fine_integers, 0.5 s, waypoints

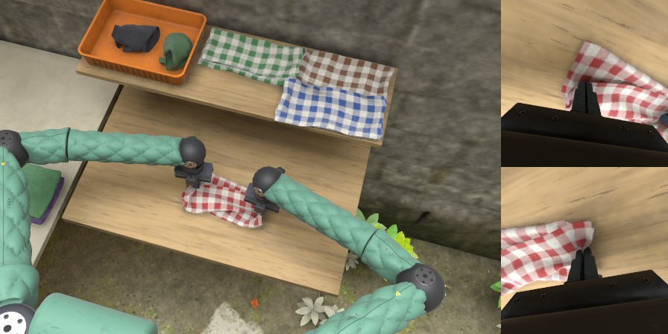R 691 -154 25, 0 7 -100, -6 -100 -7, 4. L 713 67 40, 0 0 -100, 11 -99 0, 2. Base. Camera -19 -317 1705, 45 13 -89, 28 -96 1
69075,-15445,2527,-30685,888,45,367,71259,6749,4033,-31342,-1756,-33,151,0,0,0

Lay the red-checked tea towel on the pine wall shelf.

69055,-15378,2425,-30622,1907,41,130,75259,6685,4058,-31382,695,-83,0,0,-1,3
